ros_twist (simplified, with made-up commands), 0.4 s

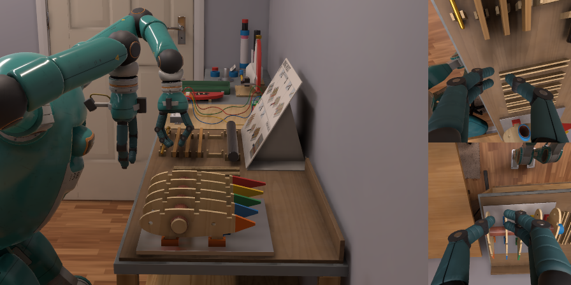R 316 -307 201, 0 0 -100, 0 100 0, 15, tips 0 -17 146, 12 15 147, -12 15 146. L 389 187 88, 6 -12 -99, 97 -24 9, 19, tips 0 18 145, 12 -17 146, -12 -18 146. Base. Camera 504 -1585 628, 0 96 -29, 100 0 1

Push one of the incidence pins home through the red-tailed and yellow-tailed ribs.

right_twist: {linear: {x: 0.000, y: 0.000, z: 0.000}, angular: {x: 0.00, y: 0.00, z: 0.00}}
right_gripper: {position: 0.015}
right_thumb: {thumb_x: 0.000, thumb_y: 0.000, thumb_z: 0.000}
right_index: {index_x: 0.000, index_y: 0.000, index_z: 0.000}
right_middle: {middle_x: 0.000, middle_y: 0.000, middle_z: 0.000}
left_twist: {linear: {x: -0.076, y: 0.213, z: 0.001}, angular: {x: -0.01, y: -0.10, z: -0.31}}
left_gripper: {position: 0.020}
left_thumb: {thumb_x: 0.000, thumb_y: 0.000, thumb_z: 0.000}
left_index: {index_x: 0.000, index_y: 0.000, index_z: 0.000}
left_middle: {middle_x: 0.000, middle_y: 0.000, middle_z: 0.000}
cmd_vel: {linear: {x: 0.000, y: 0.000}, angular: {z: 0.000}}
